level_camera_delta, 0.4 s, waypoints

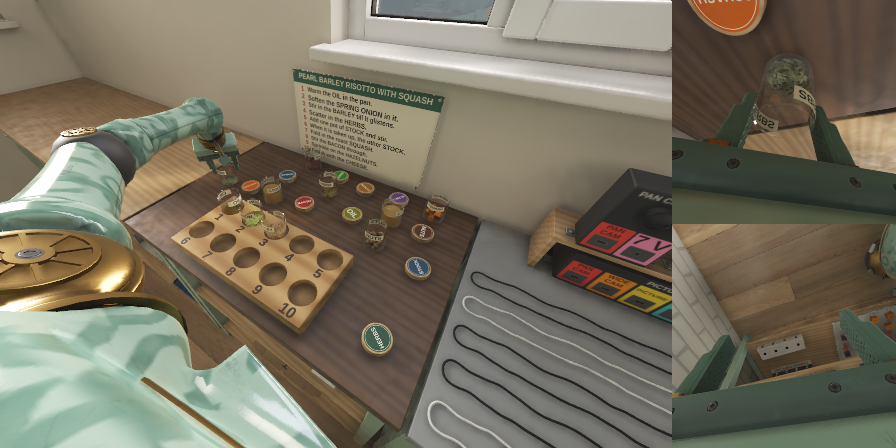R 422 583 -519, 1 100 0, -77 1 64, 110. L -351 436 688, -13 93 36, -94 0 -35, 55. Base. Head 40 45. Camera 1312, 0 71 71, 100 0 0

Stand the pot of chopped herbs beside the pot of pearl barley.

R500500500 L521447476501500499485 B500500500
